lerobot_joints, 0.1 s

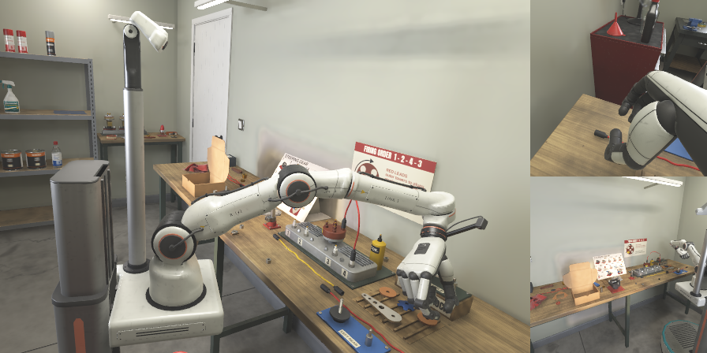R joints 12 56 46 -84 126 116, 687 -322 155, 15 -46 -88, -95 -30 0, 17, tips 24 40 155, 24 94 156, 9 62 106, -14 57 94, -30 55 84. Torso joints 519. Base. Camera 46 -889 681, 27 92 -27, 96 -25 8
{"j1.pos": 11.7, "j2.pos": 55.6, "j3.pos": 45.5, "j4.pos": -84.4, "j5.pos": 126.3, "j6.pos": 115.7, "grip.pos": 12, "thumb_x.pos": 24.2, "thumb_y.pos": 39.8, "thumb_z.pos": 154.6, "index_x.pos": 24.2, "index_y.pos": 93.7, "index_z.pos": 156.3, "middle_x.pos": 8.8, "middle_y.pos": 61.9, "middle_z.pos": 105.6, "ring_x.pos": -14.3, "ring_y.pos": 56.6, "ring_z.pos": 94.1, "little_x.pos": -30.2, "little_y.pos": 55.5, "little_z.pos": 84.2, "t1.pos": 519.1, "forward.pos": 0.0, "left.pos": 0.0, "turn_left.pos": 0.0}

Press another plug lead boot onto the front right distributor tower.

{"j1.pos": 11.5, "j2.pos": 55.8, "j3.pos": 46.4, "j4.pos": -83.5, "j5.pos": 125.2, "j6.pos": 117.2, "grip.pos": 12, "thumb_x.pos": 23.5, "thumb_y.pos": 39.4, "thumb_z.pos": 154.0, "index_x.pos": 24.1, "index_y.pos": 93.7, "index_z.pos": 156.3, "middle_x.pos": 8.7, "middle_y.pos": 62.0, "middle_z.pos": 105.5, "ring_x.pos": -14.4, "ring_y.pos": 56.5, "ring_z.pos": 94.1, "little_x.pos": -29.9, "little_y.pos": 55.6, "little_z.pos": 84.1, "t1.pos": 519.1, "forward.pos": 0.0, "left.pos": -0.1, "turn_left.pos": 0.0}
